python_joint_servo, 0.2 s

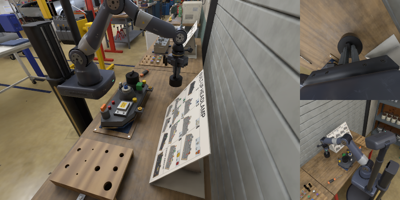R joints -7 50 62 0 68 -52, 621 66 999, 1 0 -100, 85 -52 1, 11. Torso joints 561. Base. Camera 649 -701 1417, -20 76 -63, 97 23 -3
arm.servo_j([-0.115, 0.870, 1.074, 0.003, 1.186, -0.909])
arm.gripper.move(0.011)
torso.move(0.561)
base.move(0.000, 0.000, 0.000)

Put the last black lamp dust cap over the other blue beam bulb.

arm.servo_j([-0.062, 0.715, 1.272, 0.007, 1.156, -1.060])
arm.gripper.move(0.000)
